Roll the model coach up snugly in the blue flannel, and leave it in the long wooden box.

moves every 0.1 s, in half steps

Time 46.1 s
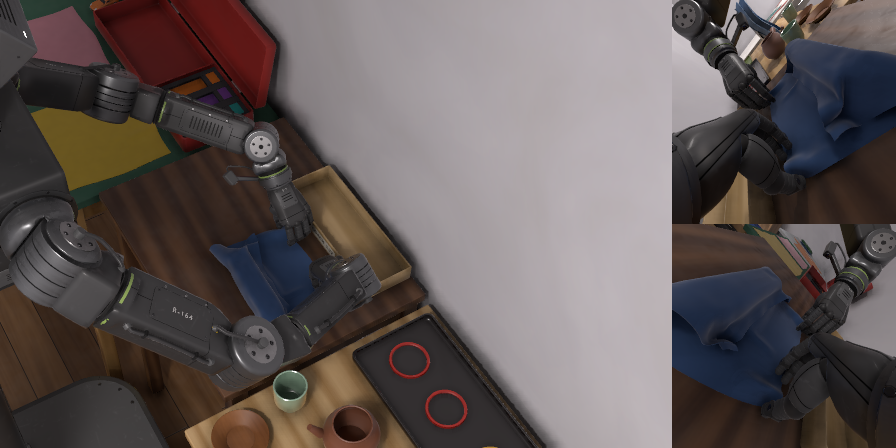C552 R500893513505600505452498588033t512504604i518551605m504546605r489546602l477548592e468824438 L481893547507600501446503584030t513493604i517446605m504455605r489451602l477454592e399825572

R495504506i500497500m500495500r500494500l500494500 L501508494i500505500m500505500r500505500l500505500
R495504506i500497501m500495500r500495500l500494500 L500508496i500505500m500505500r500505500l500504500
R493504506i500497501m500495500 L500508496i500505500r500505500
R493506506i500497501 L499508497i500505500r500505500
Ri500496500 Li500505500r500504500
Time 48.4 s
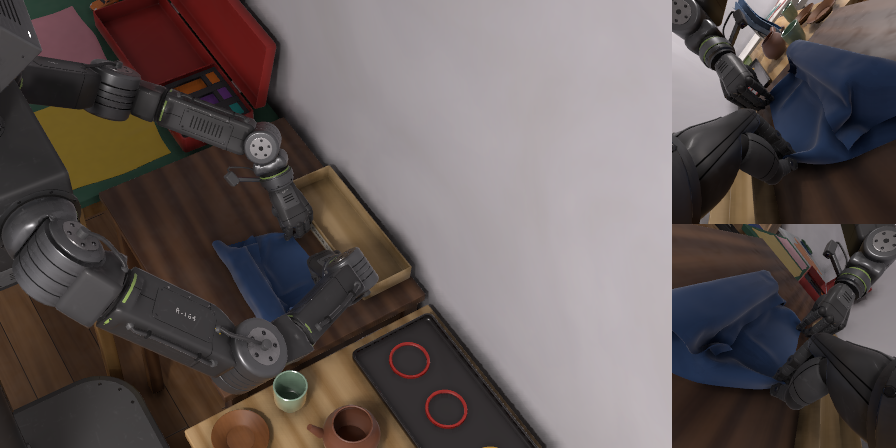C552 R499890515507600506452498588000t512526603i517535603m503534603r489538602l477540592e469823437 L482890545508600503446502584000t513472603i518463604m503466603r489462602l477460592e398824573

R483438488507500490500 L471436487506500487500
R483454488 L474454489t503479491
R490476493 L483476494
R496492498501500498500
hold
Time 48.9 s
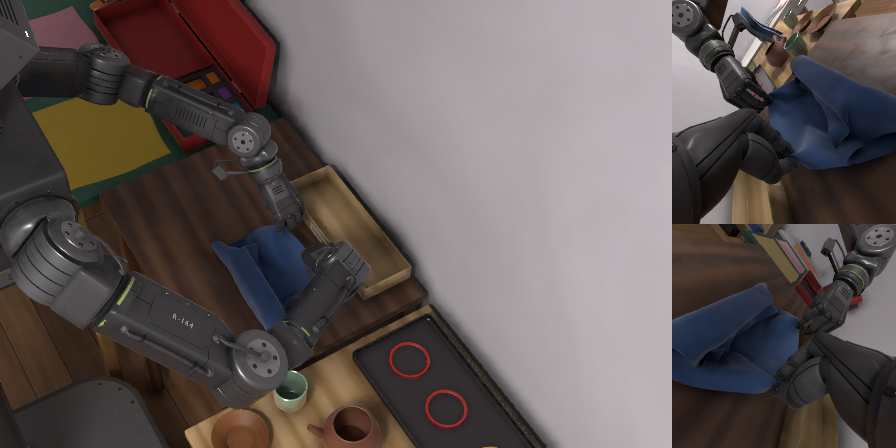C552 R497883513511599508452498588000t512527603i517536603m503534604r489538602l477540592e470819429 L479883543513599506446502584000t512471603i518462604m503465603r489462602l477460592e393822581

hold
hold
L496498498
hold
hold
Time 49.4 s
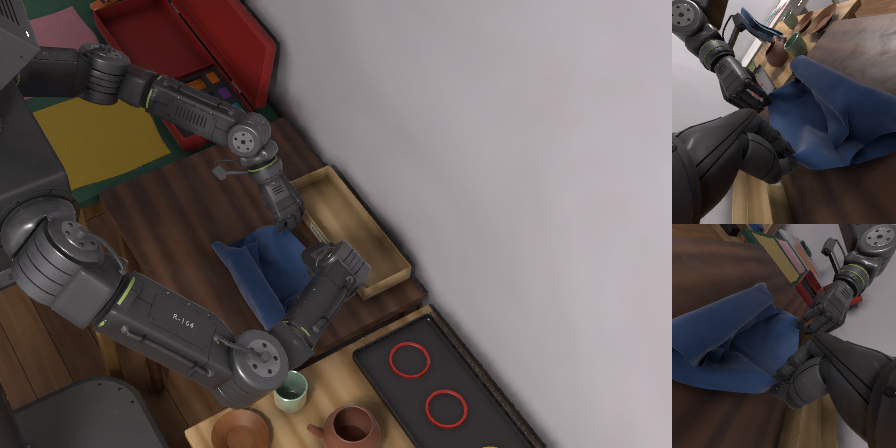C552 R497882513511599508452498588000t512527603i517536603m503534604r489538602l477540592e470819429 L479883543513599505446502584000t512471603i518462604m503465603r489462602l477460592e393822581

hold
hold
R496498500
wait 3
Rt503523491
hold
hold
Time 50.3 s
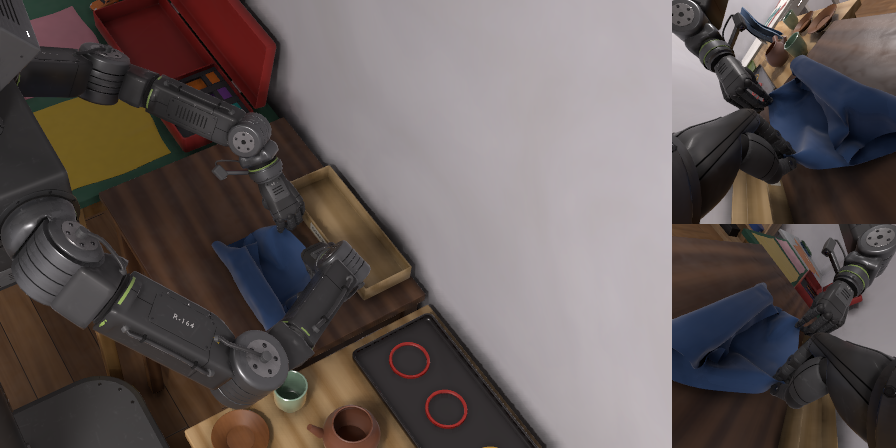C552 R497883514511599508452498588000t512527604i517536603m503534604r489538602l477540592e470819429 L479883543513599505446502584000t512471603i518462604m503465603r489462602l477460592e393822581

hold
hold
hold
hold
Rt503523490
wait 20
R487488494 L487486494501500498500
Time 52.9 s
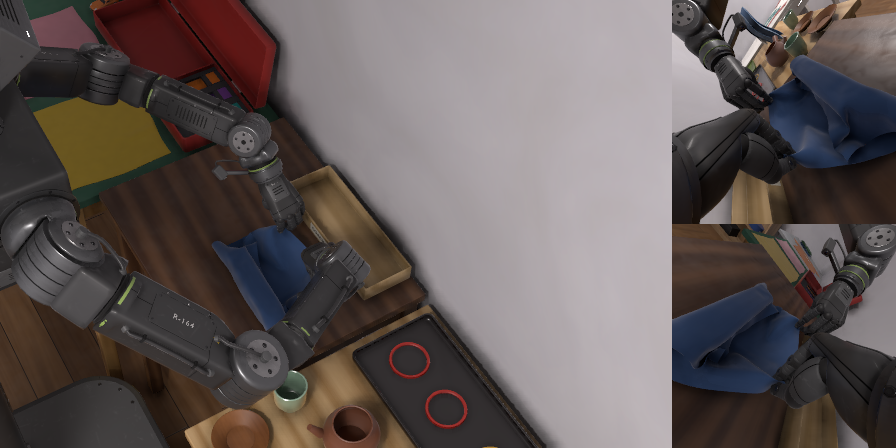C552 R497882514511599508452498588000t512527604i517536603m503534604r489538602l477540592e470819429 L479883543513599505446502584000t512471603i518462604m503465603r489462602l477460592e393822581

R475476487501500498500 L475474487
R458462477502500496500 L458460477503500497500
R446456469504500495500 L444454468504502495500
R436460462505500494500 L434458462505502494500
R430468460506500492500 L428466459504500491500
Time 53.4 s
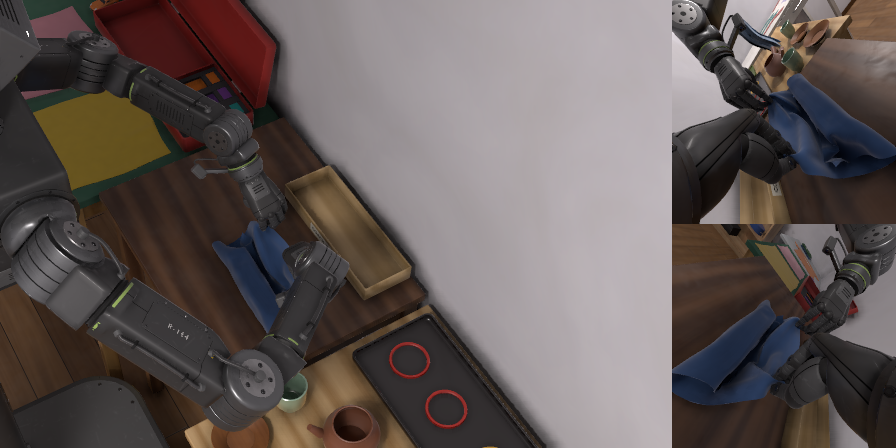C552 R488875508515598511452498588000t512527604i517536603m503534604r489538602l477540592e468816419 L469875538516598508446502584000t512470603i518462604m503465603r489462602l477460592e387820587

R427478458506500492500 L426478456504500491500
R425486457504500491500 L424486455504500491500
R423494457504498491500 L422492454506500492500
R421498456503498493500 L419498455506500492500
R422504454505498494500 L420506453505500494500
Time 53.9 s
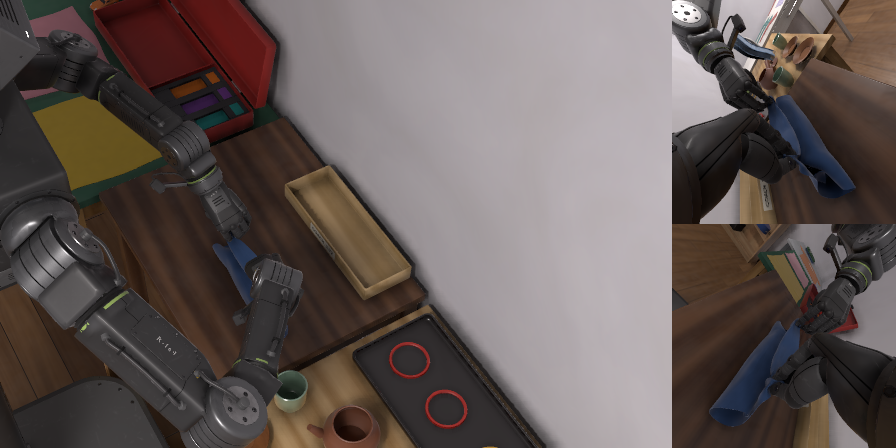C552 R472873499522597514451498587000t512527604i517536603m503534604r489538602l477540592e463812405 L454873529523597513446502584000t512470603i518462604m503465604r489462602l477460592e377824590

R423512457505500494500 L423512457503500493500
R427522458505500494500 L426522456503500493500
R430530460503500493500 L428532459503500493500
R439538466503500493500 L438540463503500493500
R448542470502500495500 L448544470505500494500
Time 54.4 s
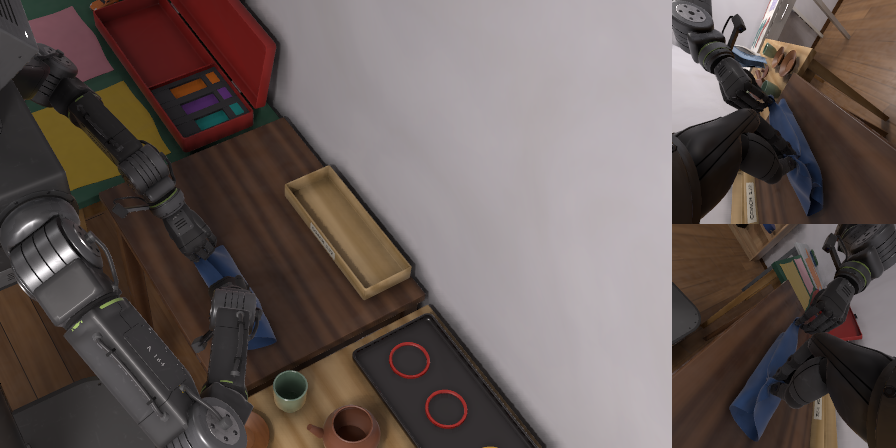C552 R459879491527595517452498587000t512527604i517536603m503534604r489538602l477540592e457810396 L440879520528595515446502584000t512470603i518462604m503465604r489462602l477460592e366831588

R460538478 L458540477504502495500
R470532484502500496500 L468534483
R480520491 L481520489501500498500
L491510496501500498500
L496502498
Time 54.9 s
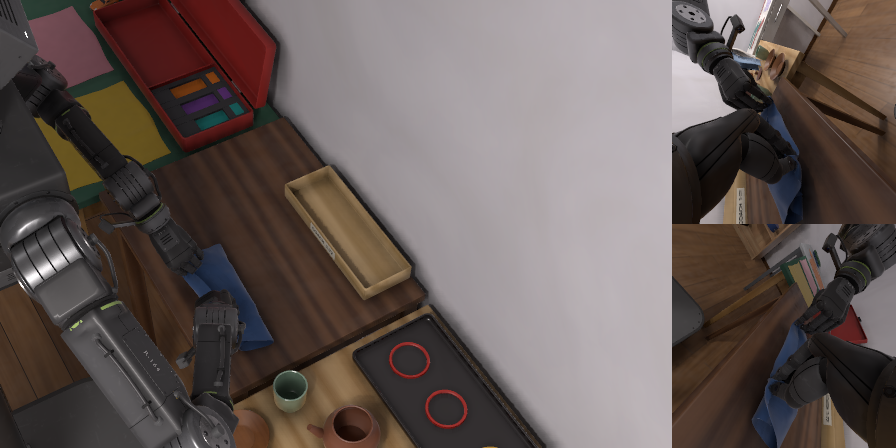C552 R454884488529594518451498587000t512527604i517536603m503534604r489538602l477540592e454812394 L435884517530594517446502584000t512470603i518462604m503465604r489462602l477460592e361835585

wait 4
R500498500
R502500501
hold
hold
hold
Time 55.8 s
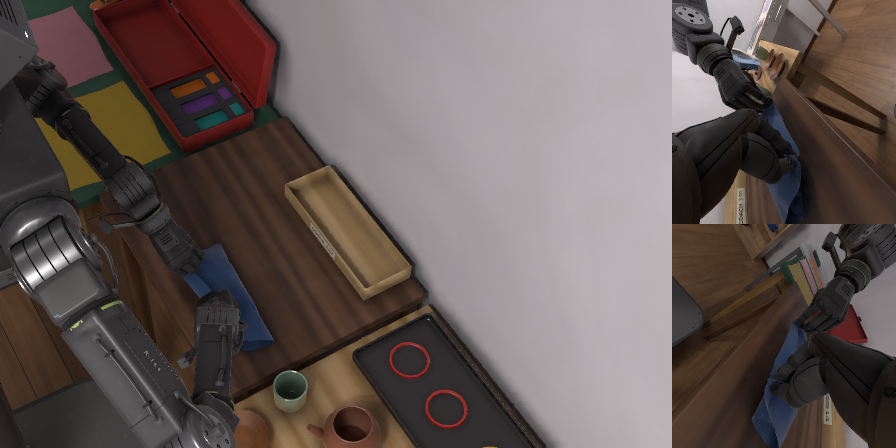C552 R454884488529594518451498587000t512527604i517536603m503534604r489538602l477540592e454812394 L435884517530594517447502585000t512470603i518462604m503465604r489462602l477460592e361835585

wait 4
Rt503519493i499492496m501500499r500503501l499503501 Lt503483493i498511495m501502499r500498501l499498500
Rt501500501i501514504m498518505r498518504l495516503 Lt502497499i500495501m499489502r499486502l497490502
Rt500473503i501536505m499543505r497541503l497539498 Lt501515502i501473503m498471503r499473502l498475502
Rt501462500i500545501m500549500r500544499l501539494 Lt500523502i500467501m500465502r500471499l501471500
Rt500467498r501528497l503526493 Lt500522502i499476500m501476500r501481498l503478498
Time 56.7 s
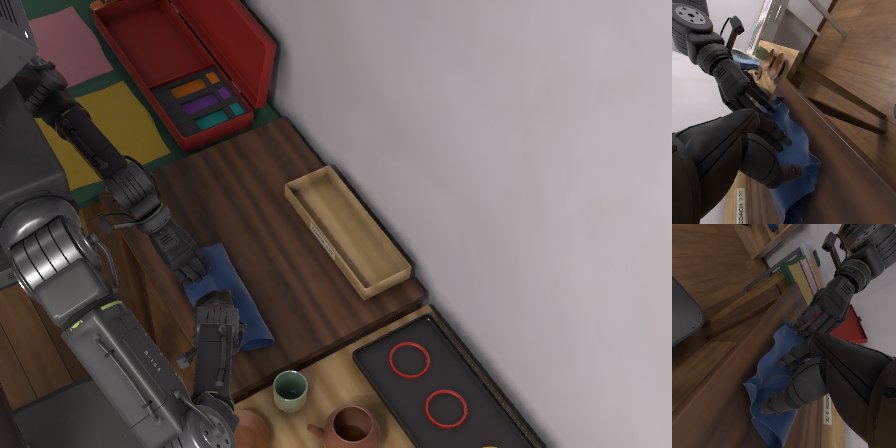C552 R454884488529594518451498587064t513500606i518574608m503580608r487581605l474578590e454812394 L435884517530594517447502585039t513486605i518435607m502434607r488434603l475433594e361835585

Ri500520495m501517496r503512497l502512495 Lt500512500i499488498m502489498r501491498
Rr502506497l502507496 Lr501496499l501496499
hold
Rr500503499 Li500499500
Rt500499500l500502499
hold
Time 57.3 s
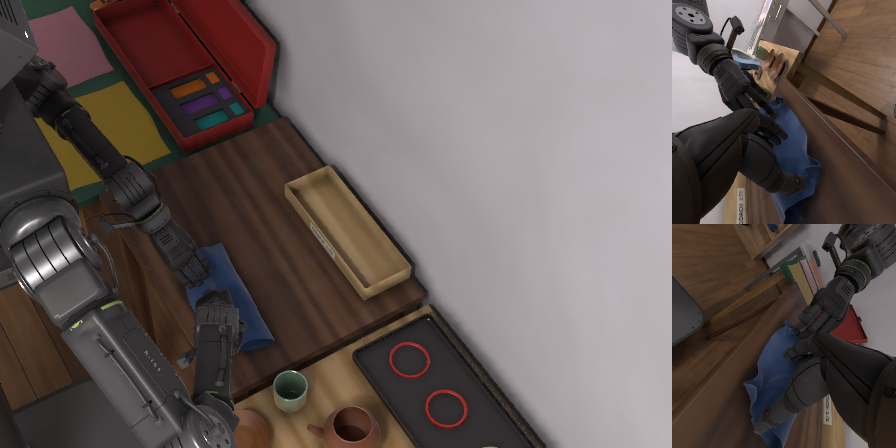C552 R454884488529594518451498587081t513490603i518585605m503590605r490590602l477586587e454812394 L435884517530594517447502585053t513494605i518428605m504428605r490428602l476426592e361835585

hold
hold
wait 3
R497488501 L497496501
R497464501 L497486501
R498450504502506501500 L497476501
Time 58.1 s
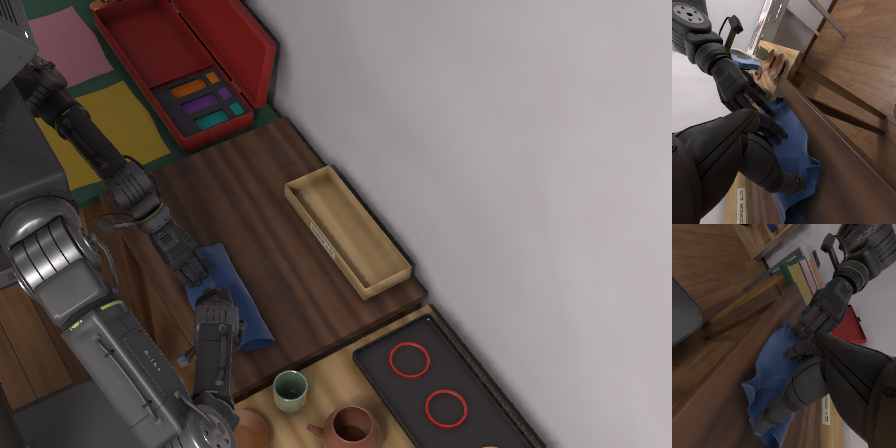C552 R454882488529594518451498587081t512489603i518585605m503590605r489590602l476588586e454811394 L435883517530594517447502585053t513494604i518428605m504428605r490428602l476426592e361835585

R499456508505518502500 L497466501
R500472515508530506500 L498462505
R500486520509540509500 L496464514499500502500
R499492522511542509500 L494470524498500504500
R499494522511544509500 L493476534497500503500
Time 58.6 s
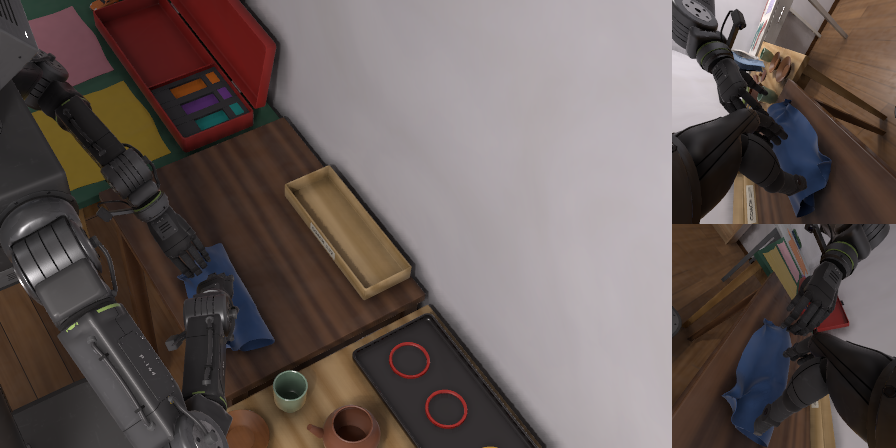C552 R454876491528595517470492595081t512489603i518585605m503590605r489590602l476588586e451813392 L435877519529594516447502585053t513494604i518428605m504428605r490428602l476426592e362832588

R501496522512544508500 L490480542496500505500
R501496522512546508500e460550506 L489482543e486460535
R501496522510546507500i500504499e456554511 L491484544498500505500
R501496522510546507500 L491484544498500505500
R501496522511544509500 L491484544498500505500
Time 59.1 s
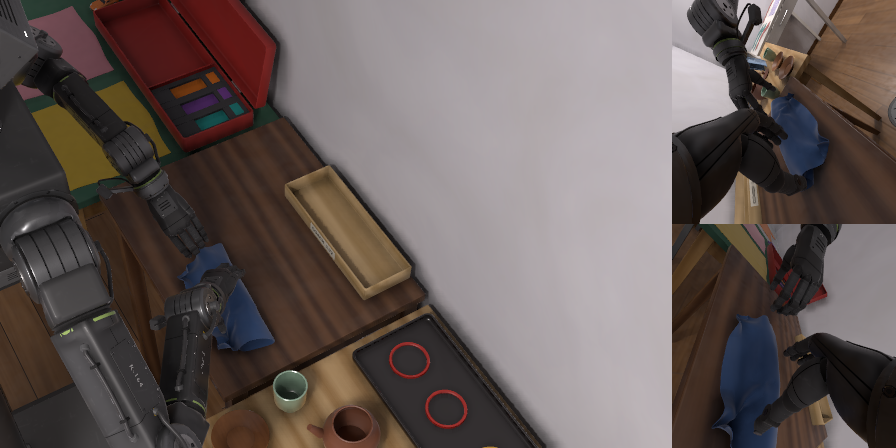C552 R455876496527595515503483599081t513489603i518588605m503590605r489590602l476588586e442823393 L433873528526596514447502585053t513494604i518428605m504428605r490428602l476426592e359824595

R501496522511544509500 L489484543496500505500
R499496522511544509500 L489484543496500505500
R499496522510544507500 L491484544498500505500
R499498522510546507500 L491484544498500505500
R502498521510546507500 L491484544498500505500
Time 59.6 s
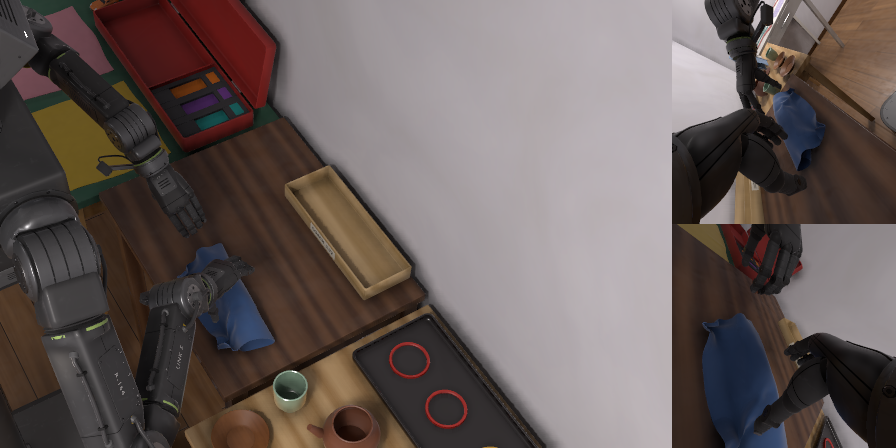C552 R455875501525596514535477591081t513489603i518589604m503590605r489590602l476588586e429835398 L431870537523597512447502585053t513494604i518428605m504428605r490428602l476426592e355817600

R502496521509546509500 L491484544498500505500
R501496522509544509500 L491484544498500505500
R499496522511544509500 L491484544498500505500
R499498522511544509500 L491484544496500505500
R500498520510544507500 L490484542496498505500
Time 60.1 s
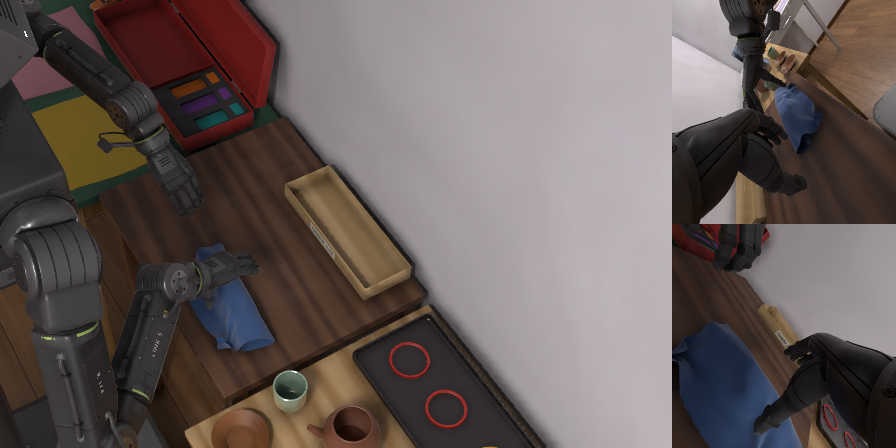C552 R456875505523596514562474575081t513489603i518589604m503590605r489590602l476588586e415846409 L430867546519598510447502585053t513494604i518428605m504428605r490428602l476426592e351810604

R500498520510540507500 L492484538496500505500
R501496518508534506500 L492486533498500504500
R501498513506528505500 L495490526498500504500
R500498509503520503500 L496492518
hold
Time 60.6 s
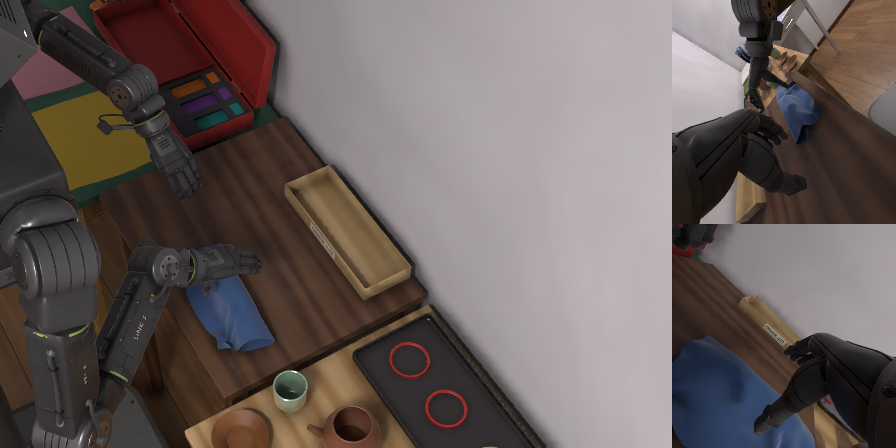C552 R456874509522597514581474553081t513489603i518589604m503590605r489590602l476588586e404851419 L428864554516598507446502584053t513494604i518428605m504428605r490428602l476426592e347805606

hold
hold
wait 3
R500500496
L500500496
hold
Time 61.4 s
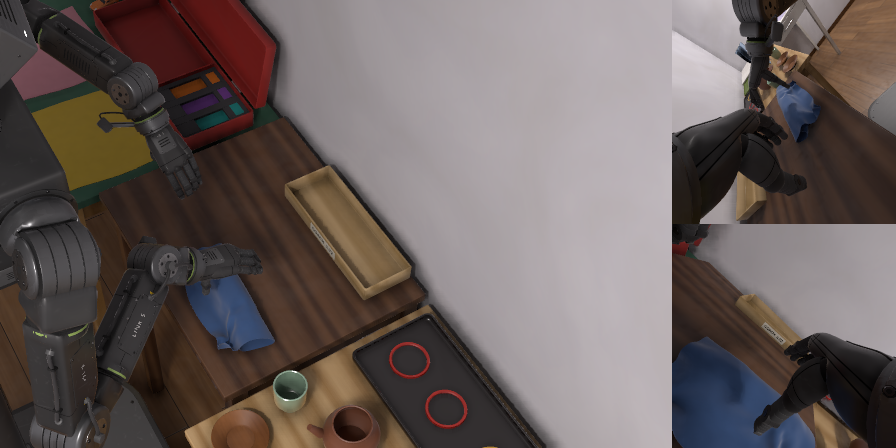C552 R456874509522597513582474552081t513489603i518589604m503590605r489590602l476588586e404851420 L428864554516598507446502584053t513494604i518428605m504428605r490428602l476426592e347805606

hold
hold
R502510501499504502500t500503501i500498501m500497500r500498500l500498501
R505524502498506505500t500505501i500495501m500495500r500495500l500497502
R509540504497508507500t500505501m500495500
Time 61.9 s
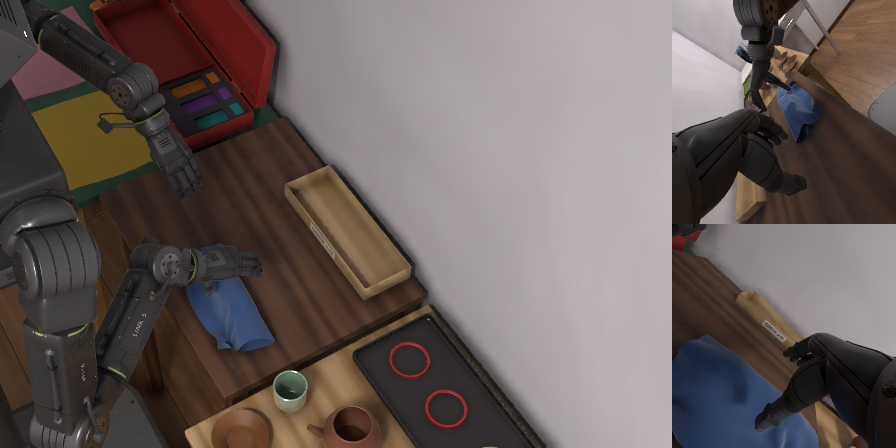C552 R457877509520597512583476550079t513493604i518584606m503586605r489586602l476586587e403851421 L428864554516598507446502584053t513494604i518428605m504428605r490428602l476426592e347805606

R509550504496506509500t500506500i500496500m500495500r500496500
R505554502495504511500t500505500i500500499m500495500r500495500l500497502e509504513
R502552501496502509500i500502499m500496500l500496502
R501544498497502507500i500503498r500497500
R501534498496500505500i500503498
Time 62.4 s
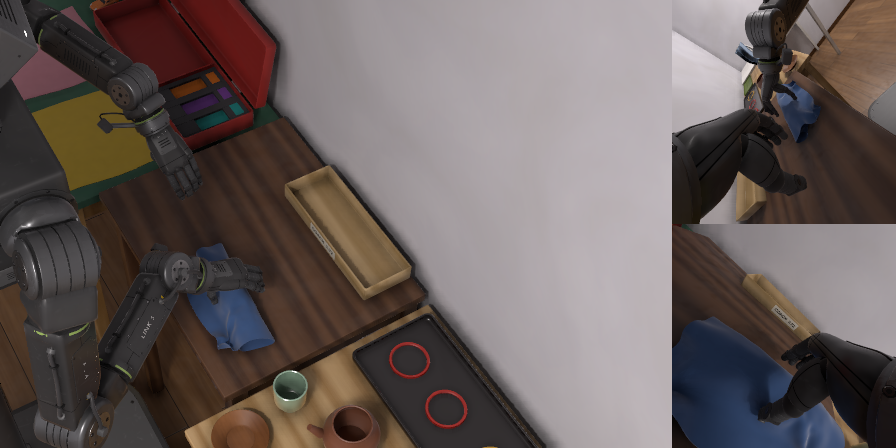C552 R458888510515599509586483549068t513499604i517579607m503580605r489581602l476581589e404852424 L428864554516598507446502584053t513494604i518428605m504428605r490428602l476426592e347805606

Ri500503498m500499500
R499508497499500502500t500504500i500506498r500498500l501498501
Rt500511501i500503499m500497500
Rt500499500i500503498m500500501r500500499l501500500
Ri500503498m500501500r500501500l500501500
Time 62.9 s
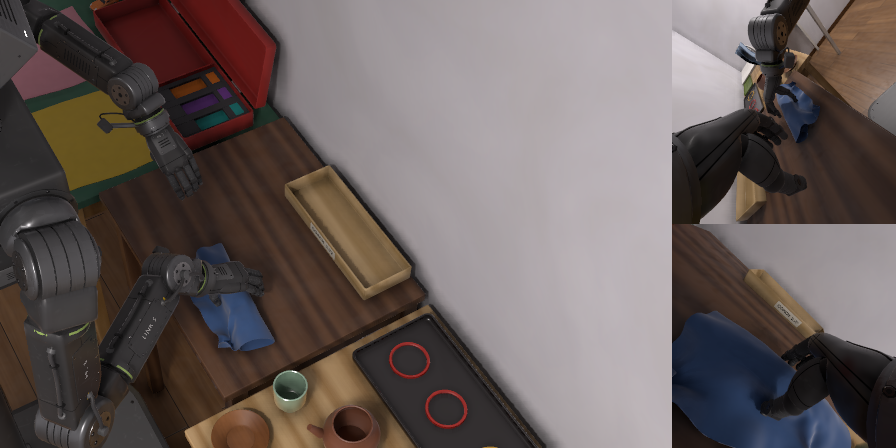C552 R458889510513599508586484549063t513503605i517579607m503579606r490579602l477580590e404852424 L428864554516598507446502584053t513494604i518428605m504428605r490428602l476426592e347805606

Ri500503498m500501500
hold
Ri501504498
Rt500501500i501502498m500498500r500498500l500499500
Rt500507500i500508498m500493500r500493500l500494502
Rt500513500i500507498m500488500r500488500l500491502
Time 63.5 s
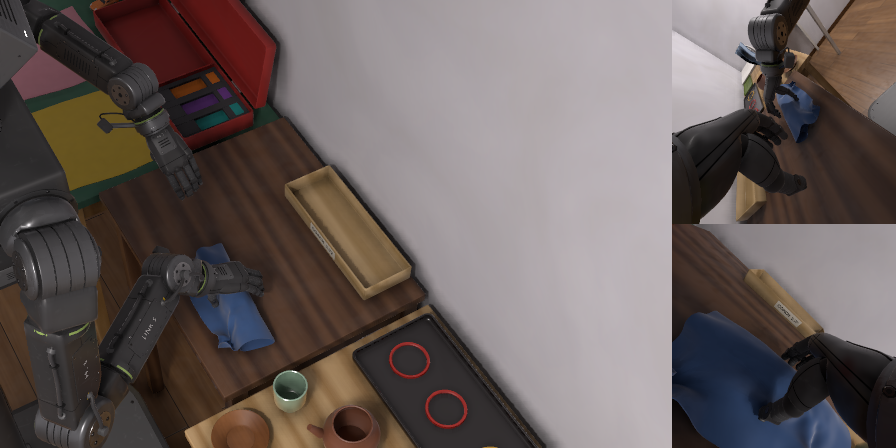C552 R458889510513599508586484549066t513501604i518582606m503577605r490577602l477578590e404852424 L428864554516598507446502584053t513494604i518428605m504428605r490428602l476426592e347805606

Rt500512500m500488500r500488500l500491501
Rt500511500m500489500r500489500l500494500
Rt500505500i500494501m500500499r500503500l500502500
Rt501513498i500488501m500499499r500504500l500503500
Rt501521496i500485501m500497499l500501500
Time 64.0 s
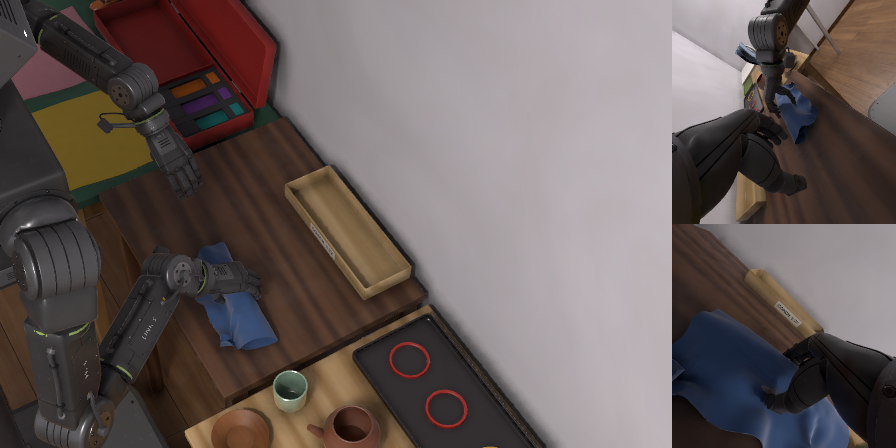C552 R458889510513599508586485549046t513515604i517580607m503567605r489569602l477572592e404852424 L428864554516598507446502584053t513494604i518428605m504428605r490428602l476426592e347805606

Rt501520495i500489499m500494499
Rt501518495i500492499m500490498r500498500l500497500
Rt501517495i500494499m501487498r500496500l500496500
Rt500518495i500493499
Rt500519495m501486498r500495500l500497500
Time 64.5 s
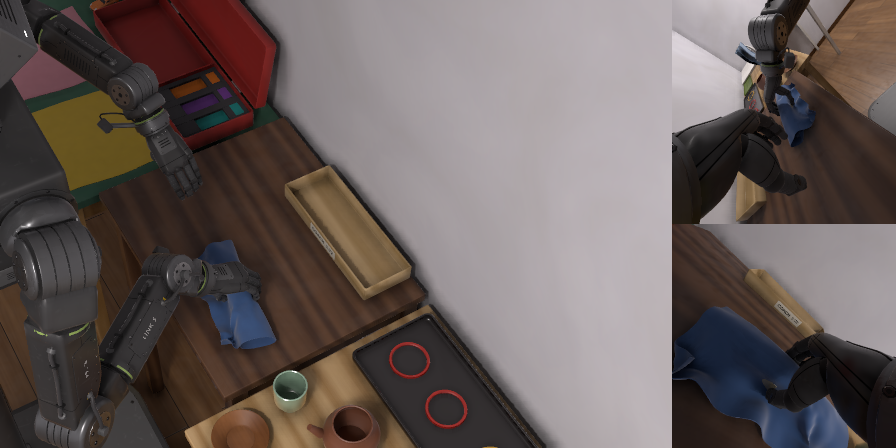C552 R458889510513599508586485549039t515519604i517571606m503570605r489569602l477568592e404852424 L428864554516598507446502584053t513494604i518428605m504428605r490428602l476426592e347805606

Ri500492500
Rt500521494m500486498r500495500l500497500
hold
Ri500492499
hold
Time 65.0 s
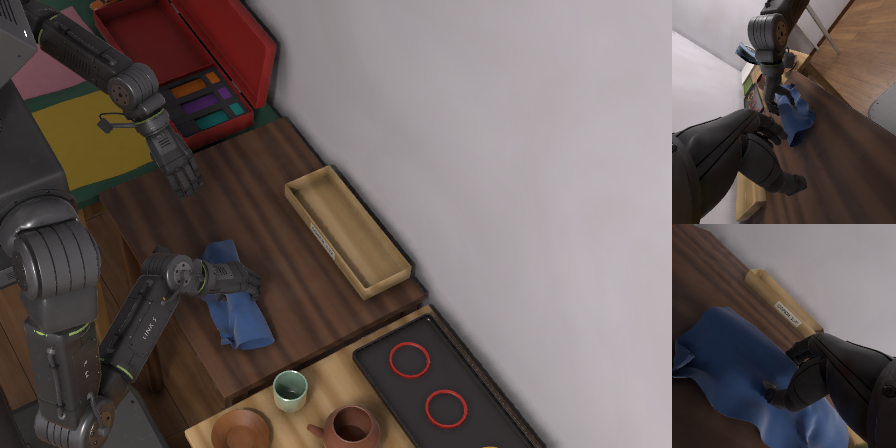C552 R458889510513599508586485549038t515518604i517570606m503568606r489567603l477566592e404852424 L428864554516598507446502584053t513494604i518428605m504428605r490428602l476426592e347805606

hold
Rm501486497r500496499
hold
R502492501501500498500t500522493
R507470503503500493500
R516442509508500488500l500499500
R526414516510500483500
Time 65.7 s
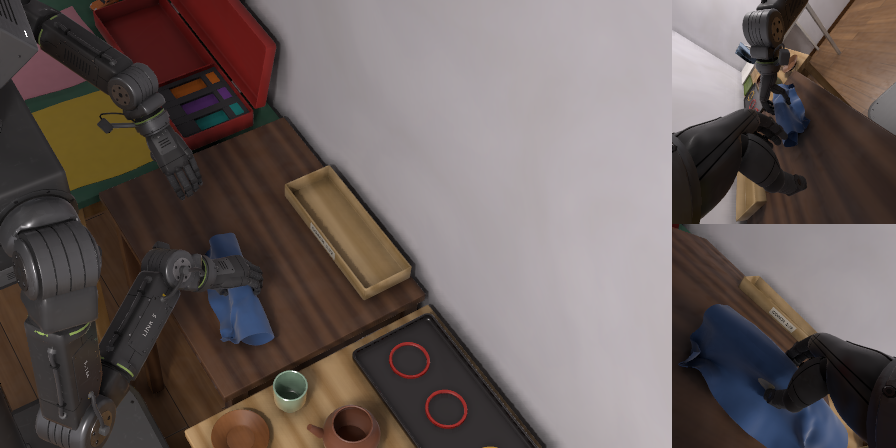C552 R460884511517598510585480549038t516518604i517570606m503567606r489566602l477565592e405853424 L428864554516598507446502584053t513494604i518428605m504428605r490428602l476426592e347805606

R538406523513498480500
R553420537514498478500t499523493l500499500e541506527
R569446551514496478500i500492499
R583470564514494478500m501486497
R593486572515492476500
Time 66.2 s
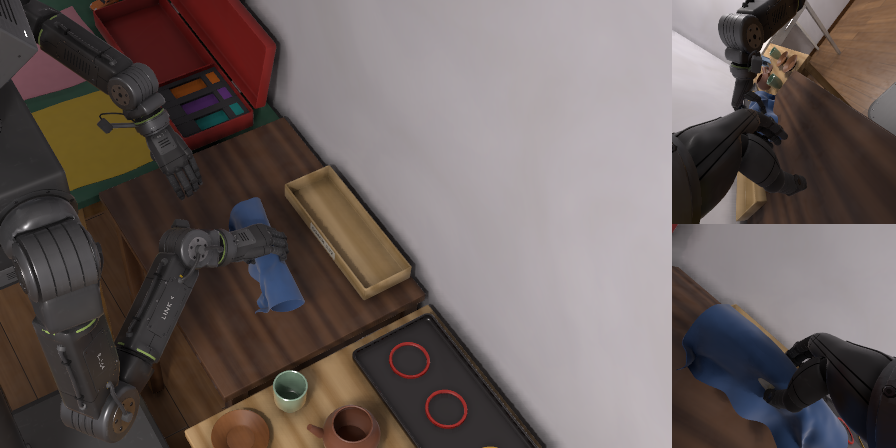C552 R473871521532593519579463548038t516517604i517569605m503567606r489565602l477564592e413854431 L428864554516598507446502584053t513494604i518428605m504428605r490428602l476426592e347805606

R597496576517490477500
R600498575517490477500t498523494l500499500e567494556
R600500575517490477500t498522494i500493500m501487497r501497500e580486551
R600498576517490477500e583480555
R600500576517490477500t498521495i500494500e584474557
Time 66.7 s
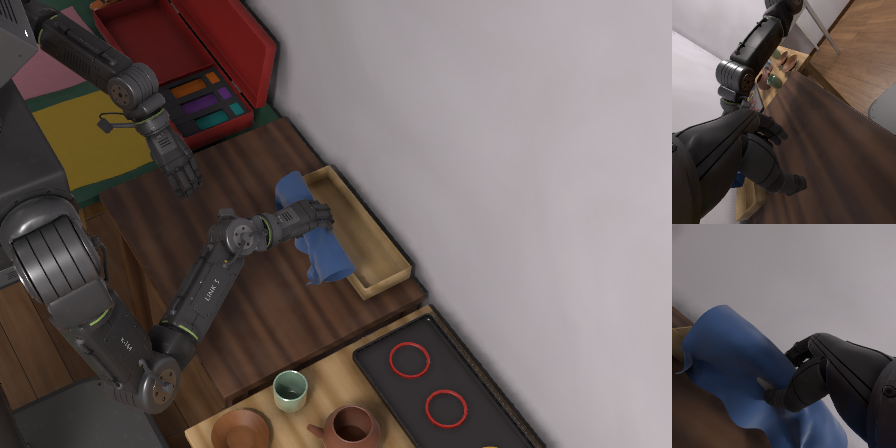C552 R495871538545584532568445548039t516517605i517569606m503567606r490565602l477563592e427852442 L428864554516598508446502584053t513494604i518428605m504428605r490428602l476426592e347805606

R598498575516490479500t498520495e571474567
R592498570516492479500i500495499e552474576
R580498562514492482500t498519496m501488498e532478580
R561500549511492485500
R544500535507494490500i500496500
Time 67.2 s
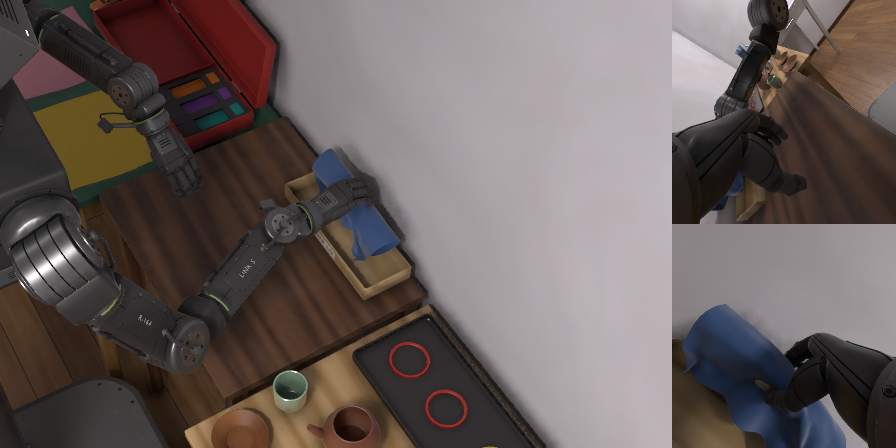C552 R513871552553573542557432546039t516516605i517568605m503566606r490564602l477563592e438847457 L428864554516598507446502584053t513494604i518428605m504428605r490428602l476426592e347805606

Rr500498499l500499500
R508500506t498518496i500497500m500489497
Rt498517496i501498500
Rt498516497m500490498r500499500 L499498497
hold
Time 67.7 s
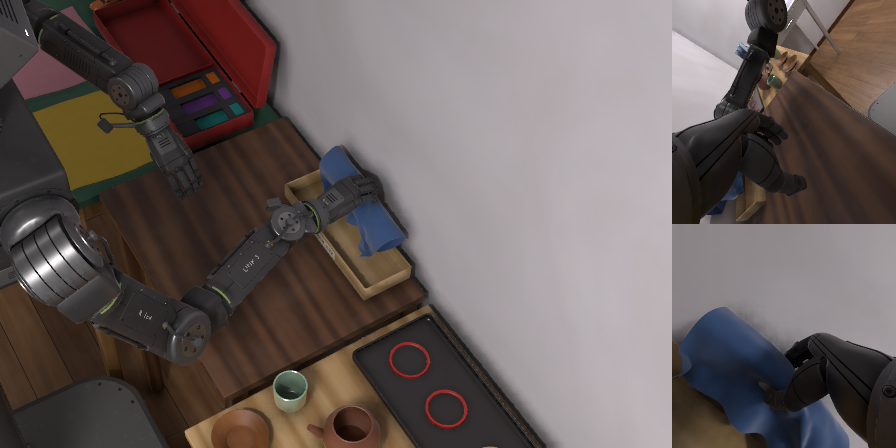C552 R515871554554572544556431546039t516515605i517568605m503565606r490564602l477562592e438846461 L428864554516598507446502584053t513494604i518428605m504428605r490428602l476426592e347805606

Ri500498500
hold
hold
Rt498515497
hold
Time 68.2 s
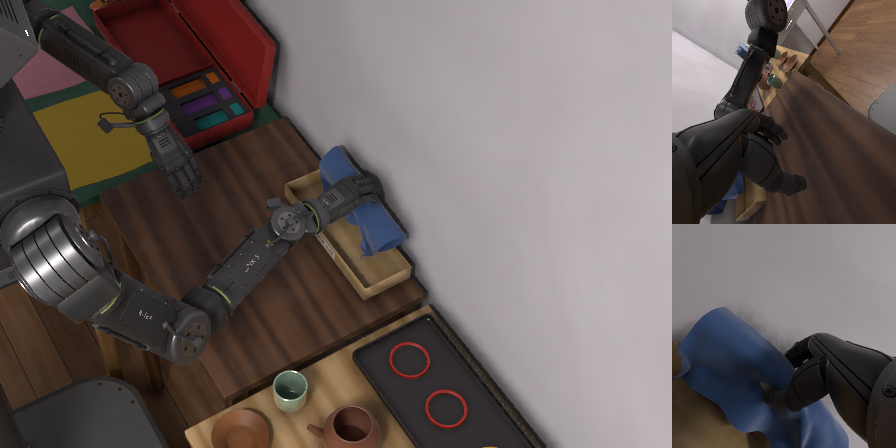C552 R515871554554572543556431546039t515515605i517568605m503566607r490564602l477562592e438846461 L428864554516598507446502584053t513494604i518428605m504428605r490428602l476426592e347805606

hold
hold
hold
hold
R499496497
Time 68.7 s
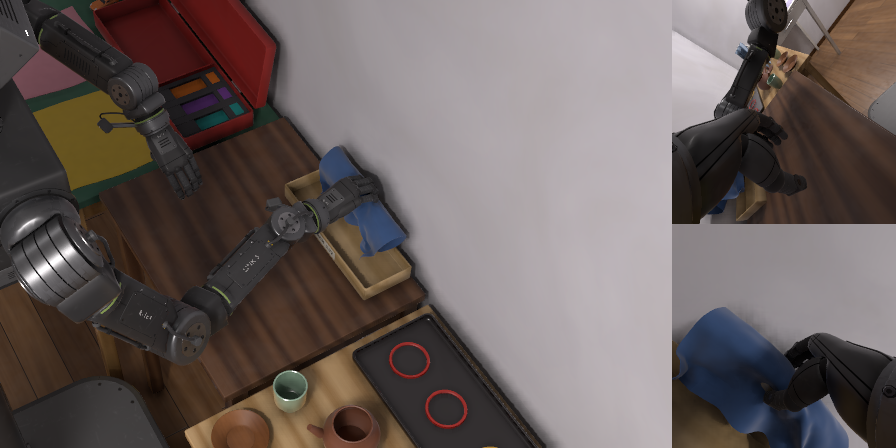C552 R515871554554572543556431546039t515515605i517568605m503566607r490564602l477562592e438846461 L428864554516598507446502584053t513494604i518428605m504428605r490428602l476426592e347805606

Ri500499500
hold
hold
hold
Ri500498500
